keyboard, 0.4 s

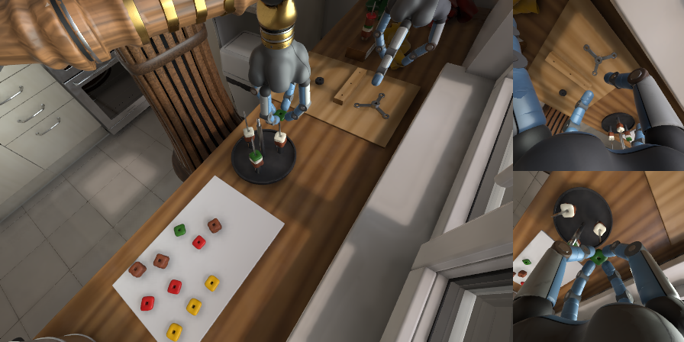R 11 429 422, 0 100 0, 86 0 -52, 26, tips 0 -23 178, 23 0 178, 0 23 178, -23 0 178. L 345 440 610, 0 100 0, 80 0 -60, 36, tips 0 28 179, 146 0 157, 0 -28 179, -146 0 157. Camera 637, -10 86 51, 99 11 0

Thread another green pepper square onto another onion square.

R> d3 f2 w4 x15 L> x1
